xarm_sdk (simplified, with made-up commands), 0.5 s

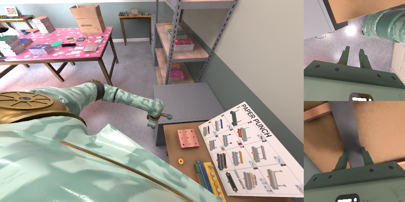R 200 -630 27, 1 0 -100, -56 83 0, 40. L 332 181 160, 0 0 -100, -99 -17 0, 30. Base. Camera 77 40 788, 53 33 -78, 53 -85 0
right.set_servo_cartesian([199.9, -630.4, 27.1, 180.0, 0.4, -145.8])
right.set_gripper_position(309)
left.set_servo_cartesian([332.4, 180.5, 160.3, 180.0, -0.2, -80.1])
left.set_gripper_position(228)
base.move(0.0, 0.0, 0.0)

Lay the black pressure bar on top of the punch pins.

right.set_servo_cartesian([199.3, -627.5, 84.1, 179.9, 0.4, -145.8])
right.set_gripper_position(234)
left.set_servo_cartesian([332.4, 180.4, 160.3, 179.9, -0.2, -80.0])
